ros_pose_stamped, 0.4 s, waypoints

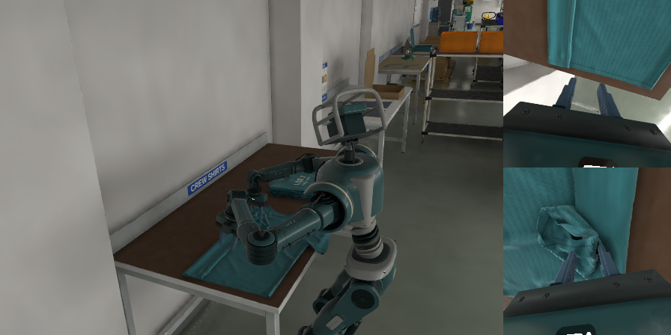R 508 -146 848, 1 0 -100, 100 8 1, 40. L 405 300 973, 26 0 -96, -96 3 -26, 40. Base. Camera -334 1490 1829, 43 -83 -37, -89 -44 -5
right_pose: {position: {x: 0.5075, y: -0.1456, z: 0.8479}, orientation: {x: 0.678, y: 0.735, z: 0.003, w: 0.001}}
right_gripper: {position: 0.0399}
left_pose: {position: {x: 0.4047, y: 0.2997, z: 0.9726}, orientation: {x: -0.689, y: 0.713, z: -0.090, w: 0.097}}
left_gripper: {position: 0.0396}
base: {forward: 0.0000, left: 0.0000, turn_left: 0.000}

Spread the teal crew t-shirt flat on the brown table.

right_pose: {position: {x: 0.5080, y: -0.1457, z: 0.8388}, orientation: {x: 0.678, y: 0.735, z: 0.003, w: 0.002}}
base: {forward: -0.0002, left: -0.0002, turn_left: 0.000}
